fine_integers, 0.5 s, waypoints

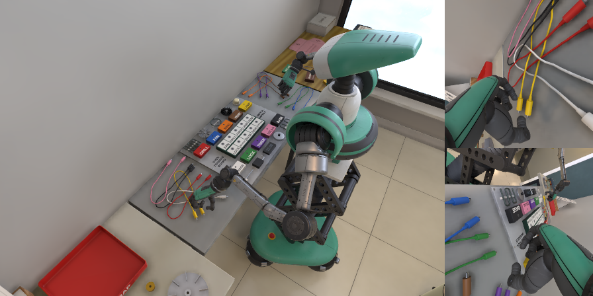R 380 -369 905, 43 19 -88, -36 93 3, 17, tips 17 25 106, 17 69 107, 6 43 74, -10 40 66, -22 39 59. L 321 485 848, -18 40 -90, -91 -41 0, 19, tips 16 -23 107, 17 -71 108, 6 -43 74, -10 -40 66, -22 -39 60. Base. Camera -98 951 1942, 37 -55 -75, -83 -56 0
38037,-36916,90476,-4788,26161,1603,1653,1727,2466,10619,1731,6895,10719,604,4343,7433,-960,4010,6629,-2156,3911,5949,32113,48478,84794,-23854,15443,5607,1925,1647,-2294,10653,1673,-7103,10762,607,-4336,7444,-992,-4026,6625,-2151,-3889,5986,0,0,0

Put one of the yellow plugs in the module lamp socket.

37997,-36822,84799,-9604,25297,2102,1689,1732,2458,10621,1717,6958,10737,603,4389,7435,-1010,4012,6637,-2055,3918,5998,32030,48901,84770,-24137,15186,5547,1943,1647,-2394,10653,1673,-7003,10762,607,-4343,7393,-994,-4030,6633,-2127,-3890,5994,12,9,0
